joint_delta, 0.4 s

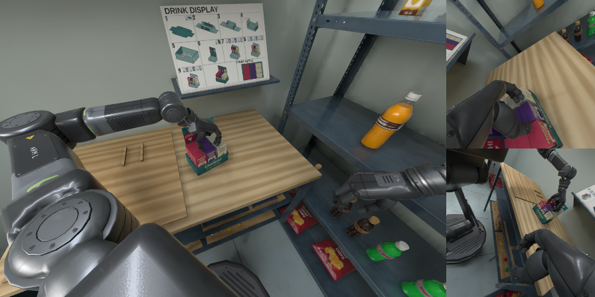R joints 70 44 -58 102 106 -86 -50, 408 -132 143, 0 -1 -100, -26 97 -1, 31, tips 15 24 124, 24 70 126, 7 70 126, -10 40 66, -22 39 60. L joints 90 88 -89 121 81 -54 15, 402 350 126, -2 -1 -100, -93 35 2, 51, tips 15 -13 124, 24 -79 126, 6 -79 126, -10 -42 56, -22 -41 51. Torso joints 308. Base. Head 35 43. Camera 74 48 542, 58 41 -70, 57 -82 -2

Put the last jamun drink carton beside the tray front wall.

R500500500500500500500499t500500500i500500500m500500500r500500500l500500499 L515500520500522471494502t500501500i500500500m500498500r500504507l501502507 B500500500
